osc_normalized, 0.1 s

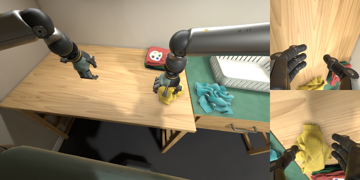R 538 -84 105, 20 -5 -98, 14 99 -2, 79, tips 0 -49 145, 23 47 147, 0 47 147, -23 47 147. L 548 315 172, 42 -7 -90, 91 1 42, 39, tips 0 29 145, 23 -28 147, 0 -28 147, -23 -28 147. Base. Head 10 52. Camera 129 15 601, 60 11 -79, 17 -99 0

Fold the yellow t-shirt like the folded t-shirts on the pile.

[-0.008, -0.003, -0.005, -0.014, 0.006, 0.072, -0.22, 0.000, 0.000, 0.000, 0.000, 0.000, 0.000, 0.000, 0.000, 0.000, 0.000, 0.000, 0.000, 0.000, 0.000, 0.000, 0.000, 0.000, 0.000, 0.37, 0.000, 0.000, 0.000, 0.000, 0.000, 0.000, 0.000, 0.000, 0.000, 0.000, 0.000, 0.000, 0.000, 0.000, 0.000, 0.000, 0.000]
